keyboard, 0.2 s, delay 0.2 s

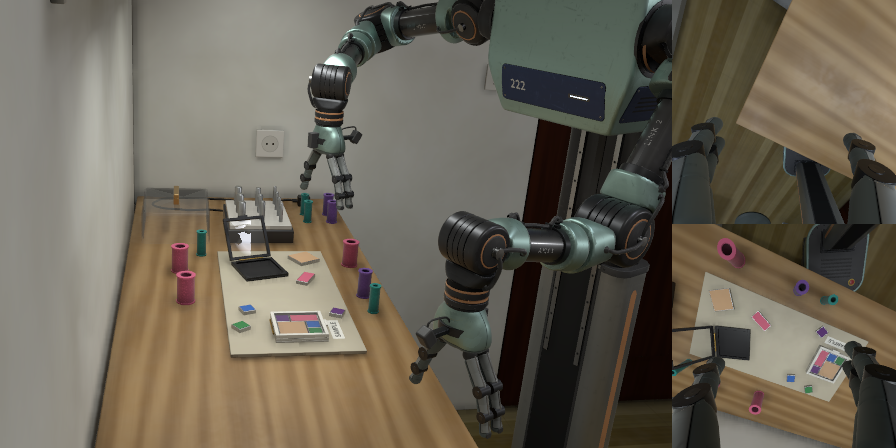R 9 474 1575, 0 100 0, 59 0 -80, 126, tips 0 -75 146, 12 74 147, -12 74 147. L 206 573 946, 0 100 0, -60 0 80, 126, tips 0 75 145, 12 -74 147, -12 -74 147. Base. Camera 717, 2 33 95, 100 -7 0

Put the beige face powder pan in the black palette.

R> a1 f10 w2 e2 x10 thumb 0 10 0 index 0 -10 0 middle 0 -10 0
